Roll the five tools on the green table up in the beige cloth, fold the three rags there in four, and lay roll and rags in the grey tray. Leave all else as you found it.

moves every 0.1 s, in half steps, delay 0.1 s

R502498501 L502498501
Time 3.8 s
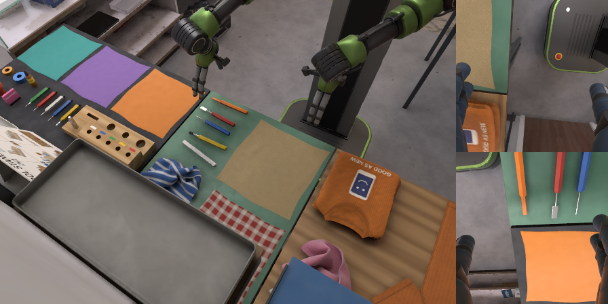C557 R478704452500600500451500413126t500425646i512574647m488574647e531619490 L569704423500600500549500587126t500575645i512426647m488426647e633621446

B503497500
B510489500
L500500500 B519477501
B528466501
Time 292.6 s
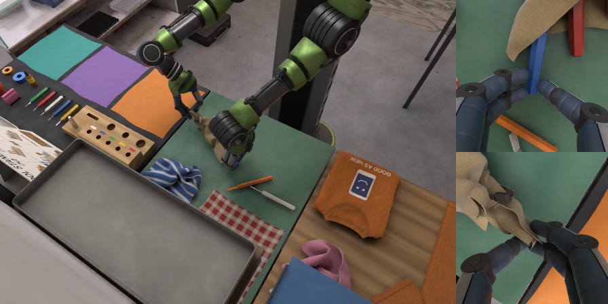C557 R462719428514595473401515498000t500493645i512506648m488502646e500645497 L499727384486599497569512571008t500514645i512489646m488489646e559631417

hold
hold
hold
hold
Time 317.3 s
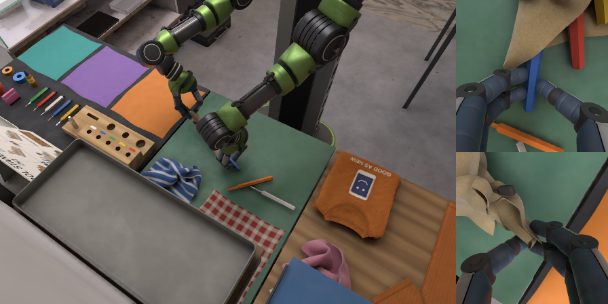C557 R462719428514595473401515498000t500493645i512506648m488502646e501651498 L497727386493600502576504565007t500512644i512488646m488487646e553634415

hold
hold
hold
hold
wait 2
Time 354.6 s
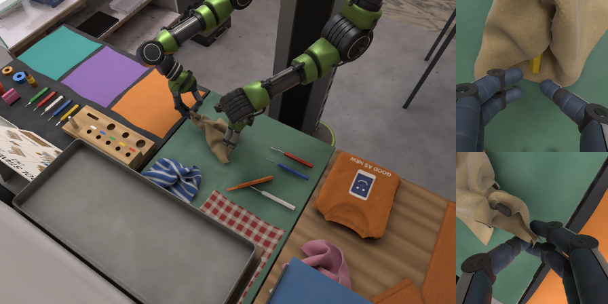C557 R462719428514595473401515498000t500493645i512506647m488498645e501651498 L498726404484599496543511590016t500516644i512483646m488483646e572646430

L499520502502498484500t500504502i500499501m500498501
L498514503502500487500t500507503i500496502
L496508505502500491500
L495502506
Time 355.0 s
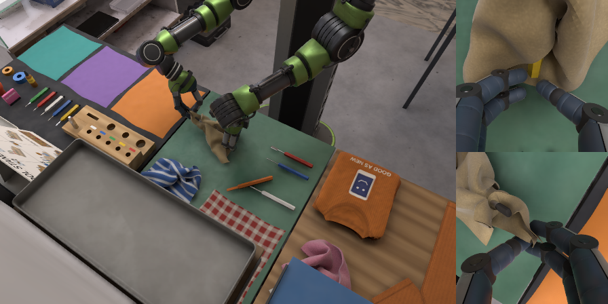C557 R462719428514595473401515498000t500493645i512506647m488498645e501651498 L497729404493600497543506590015t500517645i512484646m488484646e566644428

L491498506
L488500509
L483500510
L480500510t500502500
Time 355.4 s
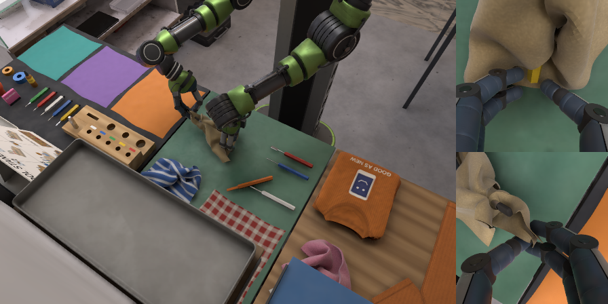C557 R462719428514595473401515498000t500493645i512506647m488498645e501651498 L496729405495600497543505590018t500518645i512483647m488483647e563643427

L476500512
L476500512
L484500511
hold
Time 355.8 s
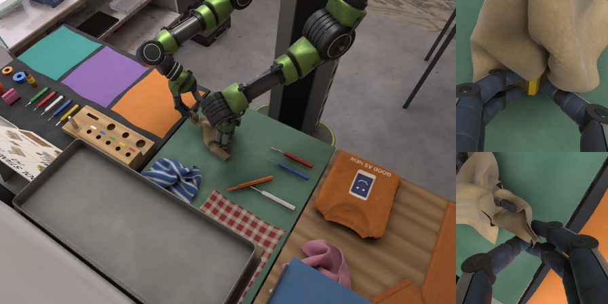C557 R462719428514595473401515498000t500493645i512506647m488498645e501651498 L491729407495600497543505590019t500519645i512483647m488483647e560641427

hold
hold
hold
Lt500497501i500504500m500504500
L502500501t500496500i500505500m500505500
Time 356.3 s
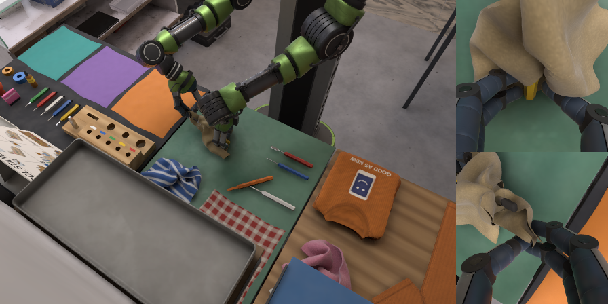C557 R462719428514595473401515498000t500493645i512506647m488498645e501651498 L491729407494600497543505590018t500519645i512483647m488483647e559641427

Lt500496500i500505500m500505500
L500500500t500495500i500506500m500505500
Lt500498500i500505500m500502500
Lt500501500i500506500m500500499
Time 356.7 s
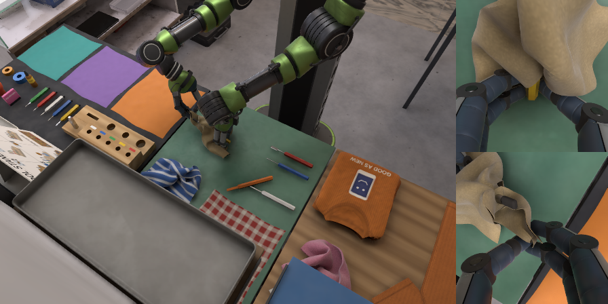C557 R462719428514595473401515498000t500493645i512506647m488498645e501651498 L491729407494600497543505590010t500515646i512489647m488487647e559641427

Lt500494498i500505498m500506498
Lt500482492i500513493m500515494
Lt500472485i500521489m500523490
Lt500471483i500522488m500525488
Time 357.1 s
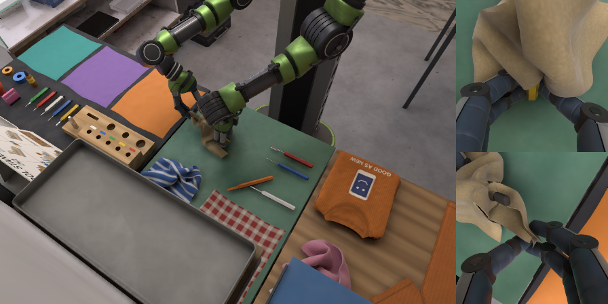C557 R462719428515595473401515498000t500493645i512506647m488498645e501651498 L490729407495600497543505590004t500512644i512493646m488488647e559641427

hold
L502498501
hold
hold
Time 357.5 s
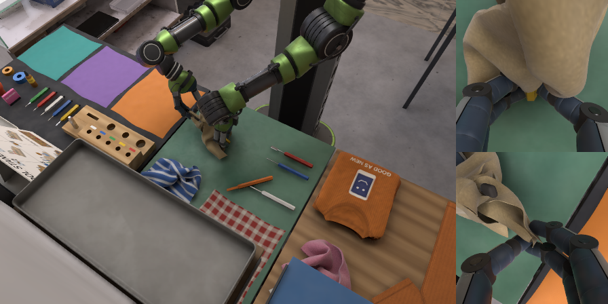C557 R462719428514595473401515498000t500493645i512506647m488498645e501651498 L490729407495600497543505590002t500511643i512495645m488488646e559641427

L502498501
hold
hold
hold
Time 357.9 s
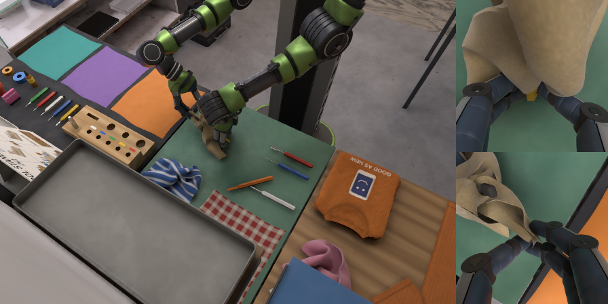C557 R462719428515595473401515498000t500493645i512506647m488498645e501651498 L490729407495600497543505590002t500511643i512495645m488488646e559641427

hold
L502500501
hold
hold
hold
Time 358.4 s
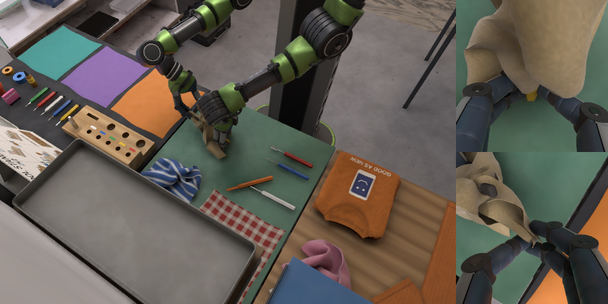C557 R462719428515595473401515498000t500493645i512506647m488498645e501651498 L490729407495600497543505590002t500511643i512495645m488488646e559641427

hold
L503498500
hold
hold
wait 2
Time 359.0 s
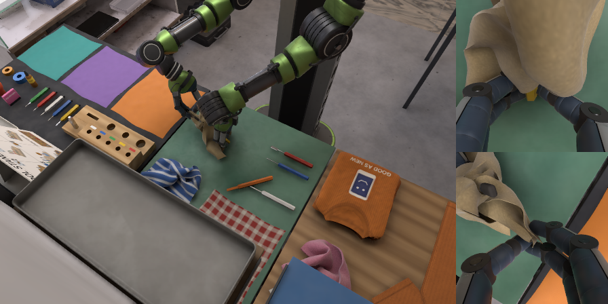C557 R462719428515595473401515498000t500493645i512506647m488498645e501651498 L490729407495600497543505590002t500511643i512495645m488488646e559641427

hold
hold
hold
hold
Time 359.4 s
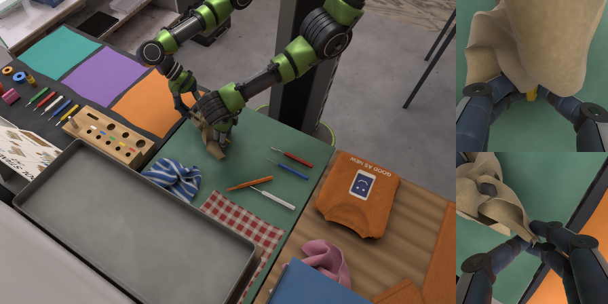C557 R462719428514595473401515498000t500493645i512506647m488498645e501651498 L490729407495600497543505590002t500511643i512495645m488488646e559641427

hold
hold
hold
hold
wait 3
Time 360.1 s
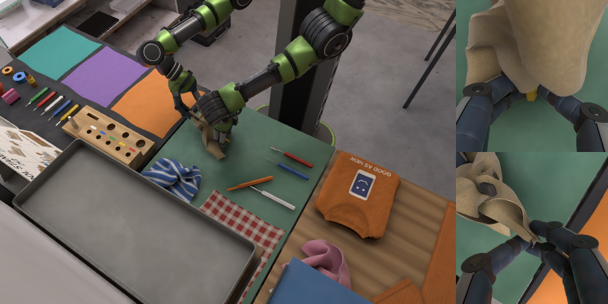C557 R462719428515595473401515498000t500493645i512506647m488498645e501651498 L490729407495600497543505590002t500511643i512495645m488488646e559641427

hold
hold
hold
hold
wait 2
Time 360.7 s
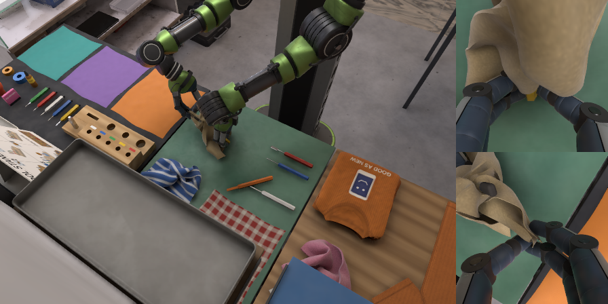C557 R462719428515595473401515498000t500493645i512506647m488498645e501651498 L490729407495600497543505590002t500511643i512495645m488488646e559641427

hold
hold
hold
hold
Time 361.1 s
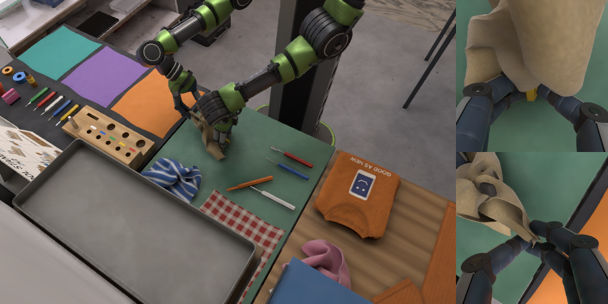C557 R462719428515595473401515498000t500493645i512506647m488498645e501651498 L490729407495600497543505590002t500511643i512495645m488488646e559641427

hold
hold
hold
hold
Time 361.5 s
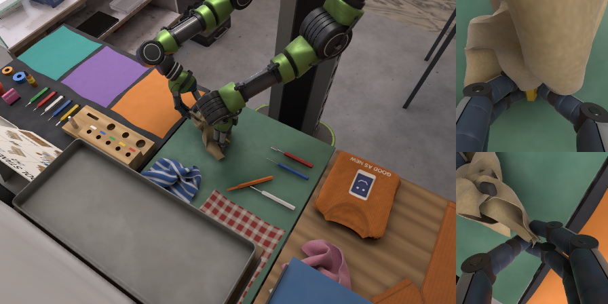C557 R462719428515595473401515498000t500493645i512506647m488498645e501651498 L490729407495600497543505590002t500511643i512495645m488488646e559641427

hold
hold
hold
hold
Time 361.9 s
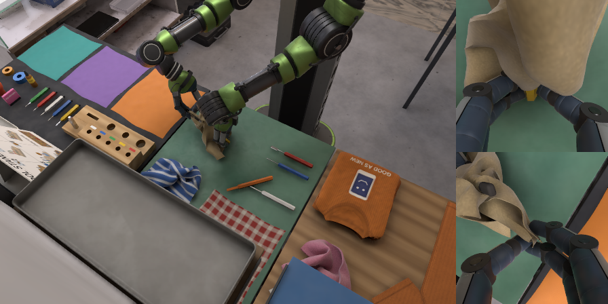C557 R462719428514595473401515498000t500493645i512506647m488498645e501651498 L490729407495600497543505590002t500511643i512495645m488488646e559641427

hold
hold
hold
hold
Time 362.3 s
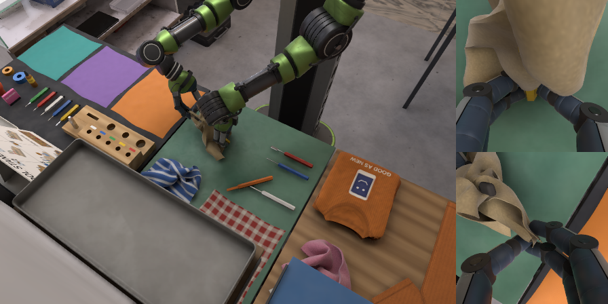C557 R462719428515595473401515498000t500493645i512506647m488498645e501651498 L490729407495600497543505590002t500511643i512495645m488488646e559641427

hold
hold
hold
hold
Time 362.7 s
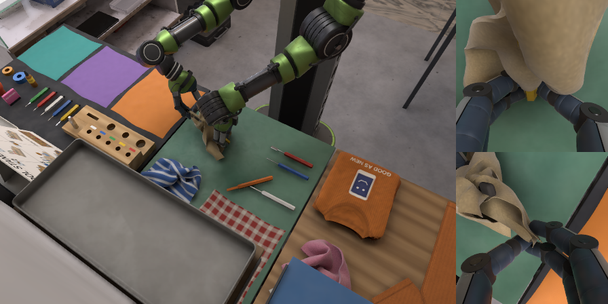C557 R462719428515595473401515498000t500493645i512506647m488498645e501651498 L490729407495600497543505590002t500511643i512495645m488488646e559641427

hold
hold
hold
hold
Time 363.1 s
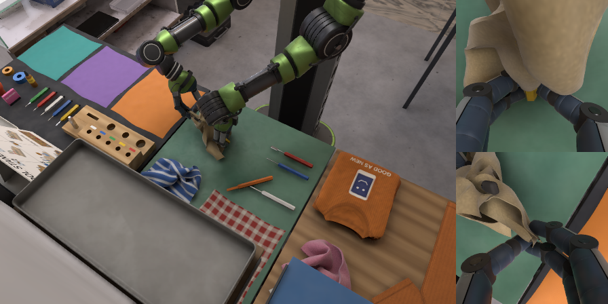C557 R462719428514595473401515498000t500493645i512506647m488498645e501651498 L490729407495600497543505590002t500510643i512495645m488488646e559641427

hold
hold
hold
hold
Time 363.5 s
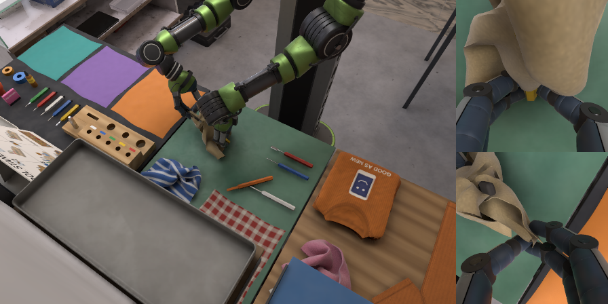C557 R462719428515595473401515498000t500493645i512506647m488498645e501651498 L490729407495600497543505590002t500510643i512495645m488488646e559641427

hold
hold
hold
Lt500488494i500512494m500512494
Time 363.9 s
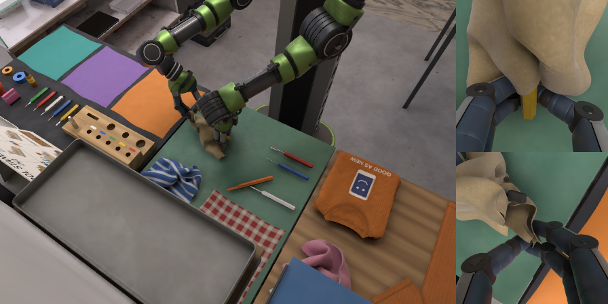C557 R462719428514595473401515498000t500493645i512506647m488498645e501651498 L490729407495600497543505590000t500500638i512500642m488499642e559641427

Lt500513507i500493504m500493504
Lt500508507i500497504m500497504
Lt500506506i500499503m500499503
Lt500502503i500502501m500502501
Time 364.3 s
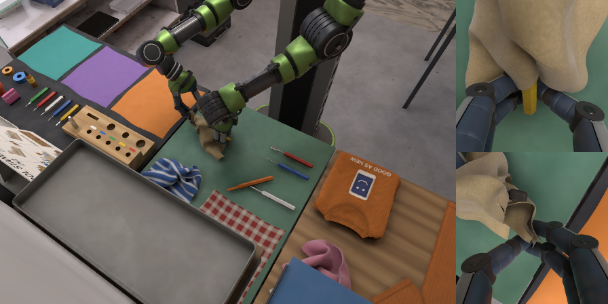C557 R462719428514595473401515498000t500493645i512506647m488498645e501651498 L490729407494600497543505590000t500507645i512497646m488495646e559641427

Lt500497501m500505500
Lt500496500i500503500
Lt500495500
Lt500495498i500505498m500505498
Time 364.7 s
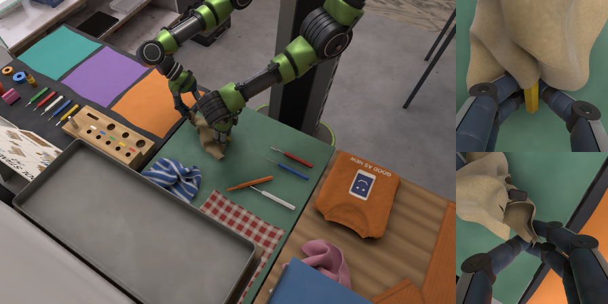C557 R462719428514595473401515498000t500493645i512506647m488498645e501651498 L490729407494600497543505590000t500506646i512497648m488497648e559641427

Lt500483491i500515493m500515493
Lt500473483i500523487m500523487
Lt500471479i500525484m500526484
Lt500473481i500524485m500524485
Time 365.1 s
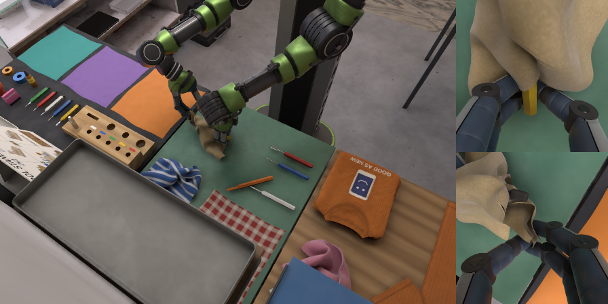C557 R462719428515595473401515498000t500493645i512506647m488498645e501651498 L490729407495600497543505590000t500500643i512502646m488501646e559641427

hold
L502498501t500479485i500518488m500518488
Lt500484490i500514492m500514492
Lt500489494i500510495m500510495
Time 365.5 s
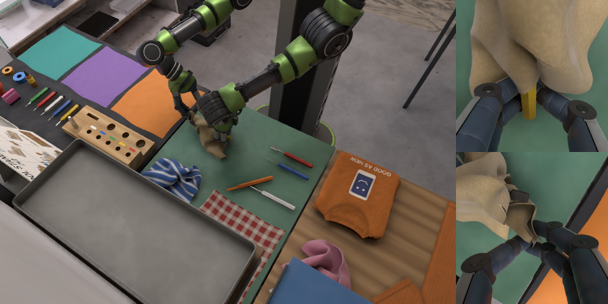C557 R462719428514595473401515498000t500493645i512506647m488498645e501651498 L490729407494600497543505590000t500498642i512504644m488504644e559641427

Lt500492496i500507497m500507497
hold
L506498499
L511498496
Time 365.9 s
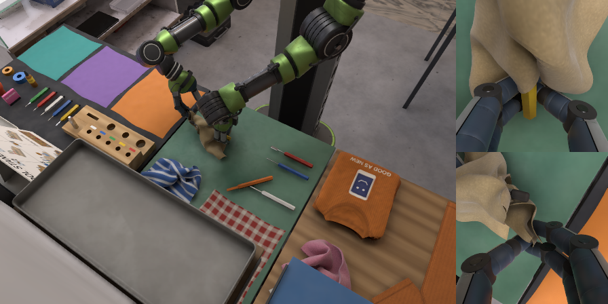C557 R462719428515595473401515498000t500493645i512506647m488498645e501651498 L490729407494600497543505590000t500499643i512503645m488503645e559641427

L516498495500500503500i500509495m500509495
L518498493t500490494
L519496495499500504500t500489494m500510495
L518496493i500510494
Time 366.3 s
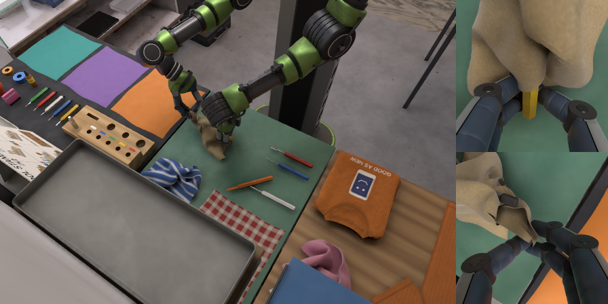C557 R462719428515595473401515498000t500493645i512506647m488498645e501651498 L493729406493600497543506590000t500499643i512503645m488503645e562642427

L519498495500500503500t500488493m500511494
L518498493500500503500t500487493i500511494
L518498493502500504500t500487492
L518498493t500506503i500493502m500493502
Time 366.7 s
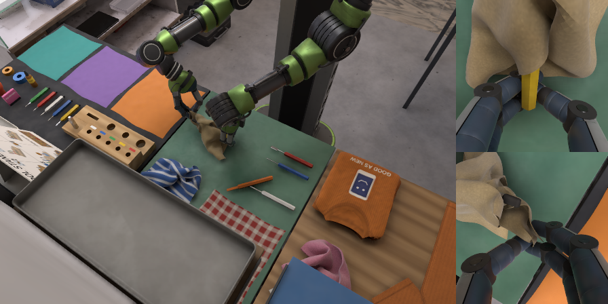C557 R462719428515595473401515498000t500493645i512506647m488498645e501651498 L496729405491600497543506590000t500499643i512503645m488503645e566644428

L518496493500500503500
L518496493499500504500m500494501
L516498495
L510498497
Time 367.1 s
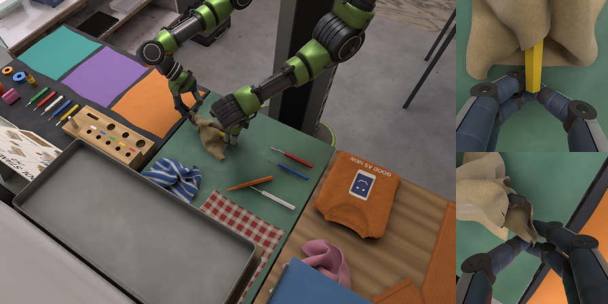C557 R462719428515595473401515498000t500493645i512506647m488498645e501651498 L498729404489599497542507590000t500500643i512500646m488499646e568645428

hold
hold
hold
Lt500505502
hold
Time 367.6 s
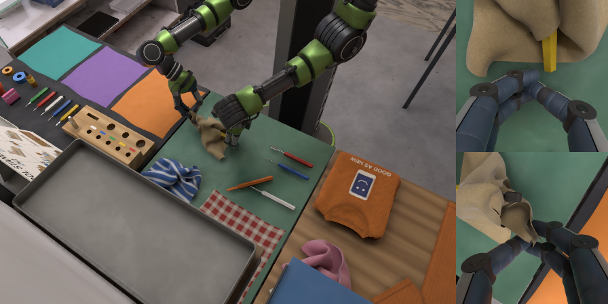C557 R462719428514595473401515498000t500493645i512506647m488498645e501651498 L498728403489599497542507590000t500499643i512499646m488499646e569645429

hold
Lt500504501i500498500m500499500
Lm500498500
hold
Lt500502500i500499500m500499500
Lt500505502i500496502m500497502
hold
Lt500505502
Lt500506501i500496501m500496501
Li500495501m500495501
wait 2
Lt500506502
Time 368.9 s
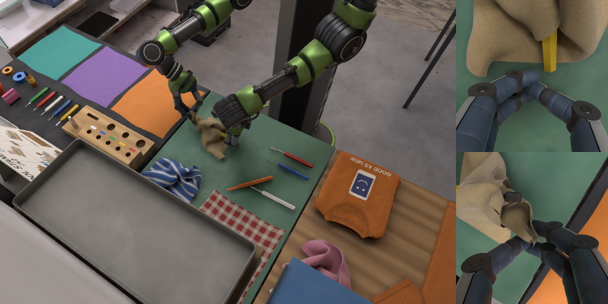C557 R462719428514595473401515498000t500493645i512506647m488498645e501651498 L498728403489599497542507590000t500501641i512500644m488499645e569645429

hold
Li500494503m500494503
Lt500507502i500493503
L506498505502498504500t500509502i500491503m500491503
L515494514506492512500t500516503i500485503m500485503
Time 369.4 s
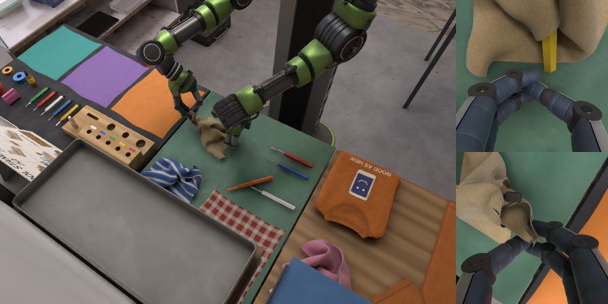C557 R462719428514595473401515498000t500493645i512506647m488498645e501651498 L498728404488599498542507590000t500501640i512500644m488499645e570645429

L520492520510488517500t500522504i500478504m500479504
L521492521511484521500t500518503m500483502
L517494518510484523500t500509501i500490500m500491500
L513496512510484523500i500497499m500497499
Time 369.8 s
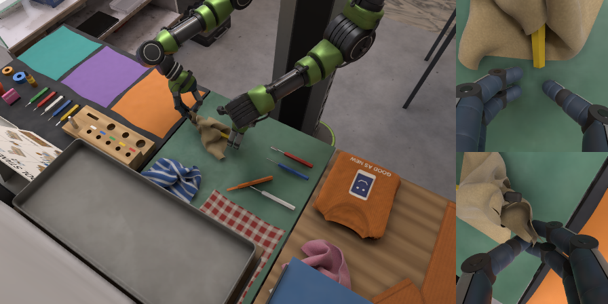C557 R462719428514595473401515498000t500493645i512506647m488498645e501651498 L501727407477597502534506594026t500522644i512479648m488479648e579649433

L506498509510486520500t500499500i500500499m500500499
L501500506509490514500t500498501i500501500m500501500
L492502504509492512500m500501500
L488504506509494512500i500502500m500502500
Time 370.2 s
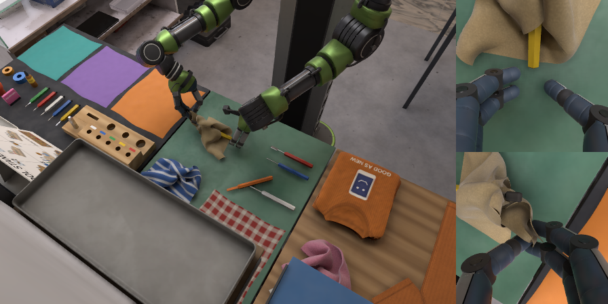C557 R462719428514595473401515498000t500493645i512506647m488498645e501651498 L501727408468594505527504596025t500521645i512479647m488479648e583650434

L482502507509494512500t500499500m500502499
L481502508509494512500t500499500
L481502508
L481502508504498505500
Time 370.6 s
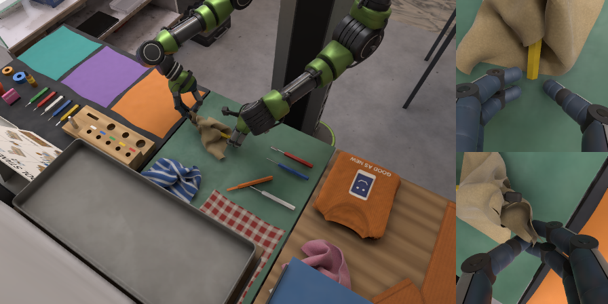C557 R462719428514595473401515498000t500493645i512506647m488498645e501651498 L498728409462592509523500597022t500520645i512481647m488481647e583649434

L481500505t500499500i500501499
L482500507
L481500505
L484500505
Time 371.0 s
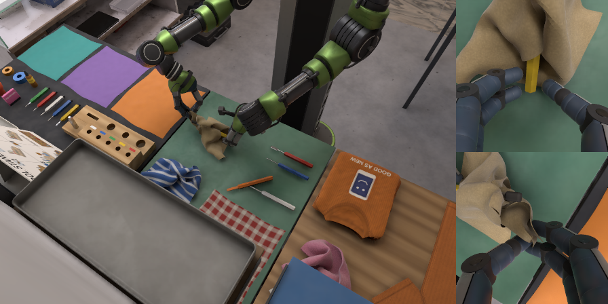C557 R462719428514595473401515498000t500493645i512506647m488498645e501651498 L494728410461591509523500597021t500519645i512482646m488481647e580649433

L484500505
L484500505
L486500505
hold
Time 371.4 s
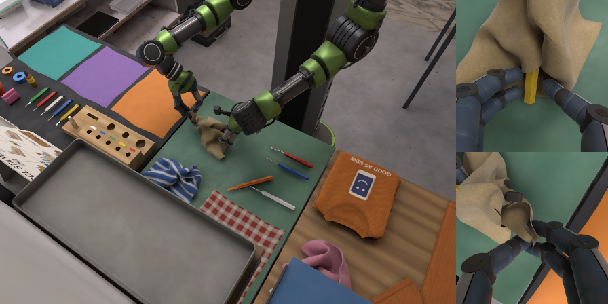C557 R462719428514595473401515498000t500493645i512506647m488498645e501651498 L491728411461591509523500597020t500519645i512482646m488482646e578648432

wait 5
Lm500501500
Lt500496500i500504500m500505500
hold
Li500505500
